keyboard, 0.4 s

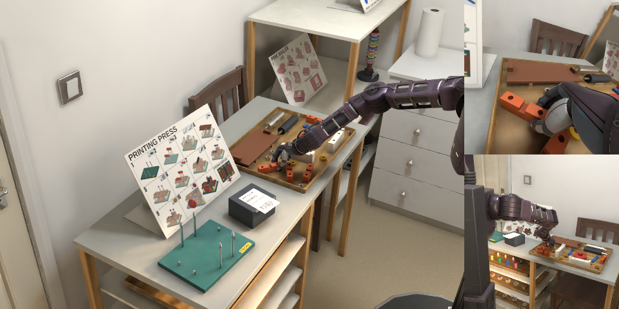R 171 1128 1640, -39 91 -15, -35 0 94, 18, tips 13 23 105, 20 54 106, 5 54 106, -8 34 56, -18 33 50. Base. Camera 1153, 0 55 84, 100 0 0

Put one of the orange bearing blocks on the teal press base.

> x17 thumb 1 16 -6 index -1 -7 -3 middle 0 -6 -4 ring 0 0 -4 little 1 0 -2
